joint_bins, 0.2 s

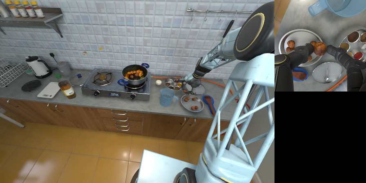R joints 0 28 -3 107 11 39 -51, 720 -3 185, 11 9 -99, 76 64 14, 26, tips 0 -26 176, 30 116 164, 0 23 178, -30 116 163. Torso joints 515. Base. Head 16 48. Camera 16 225 845, 65 18 -74, 27 -96 0

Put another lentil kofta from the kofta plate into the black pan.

118 124 131 124 127 131 139 19 128 128 128 128 128 128 128 128 128 128 128 128 128 128 128 128 128 128
